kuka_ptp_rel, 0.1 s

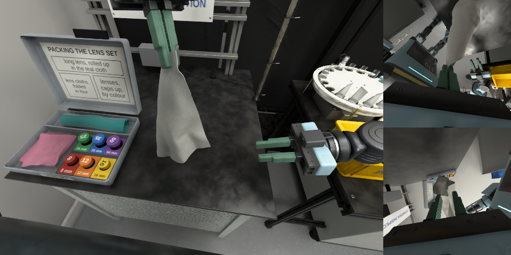R joints 100 67 -85 117 150 -42 98, 427 -130 139, -4 95 -30, -100 -4 0, 26. L joints 150 25 -97 81 149 -101 108, 436 79 347, -47 -26 -85, 67 -73 -15, 2. Torso joints 370. Base. Head 8 50. Camera 204 11 467, 64 9 -77, 14 -99 0

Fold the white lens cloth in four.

R: PTP_REL {A1 -0.02, A2 -1.55, A3 0.60, A4 -0.10, A5 -0.79, A6 0.30, A7 1.33}
L: GRIP(0.0)
